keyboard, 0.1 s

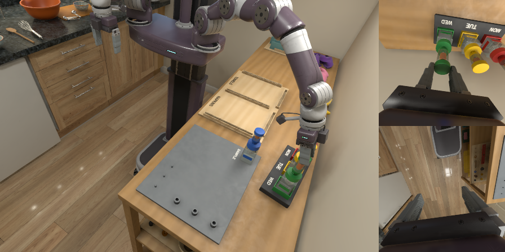R -292 445 897, 0 100 0, 85 0 -52, 94. L 446 550 462, 26 94 -23, 66 0 75, 38. Base. Camera 1641, 7 69 72, 99 -10 0

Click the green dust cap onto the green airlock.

L> a1 f3 w1 k1 l2 x14
